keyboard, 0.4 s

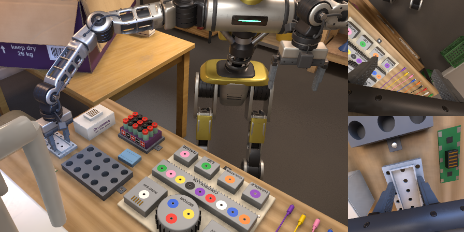R -395 770 826, -1 100 0, -63 -1 -78, 45. L 334 475 750, 0 100 0, 100 0 -7, 110. Base. Camera 797, 0 62 79, 100 -1 0

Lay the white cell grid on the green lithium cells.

R> d1 r33 s1 x5
